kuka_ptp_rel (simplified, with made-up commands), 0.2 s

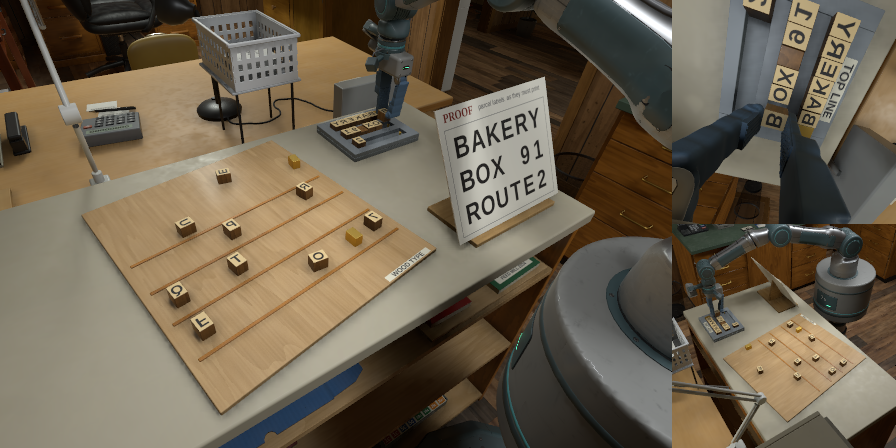R joints 24 68 47 0 66 79, 721 -300 58, 0 1 -100, 98 -22 0, 26. Torso joints 222. Base. Camera 140 489 514, 51 -55 -66, -72 -70 3

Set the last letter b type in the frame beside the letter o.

PTP_REL {A1 -0.05, A2 0.33, A3 0.83, A4 -0.16, A5 -1.54, A6 -0.39}
GRIP(16.6)
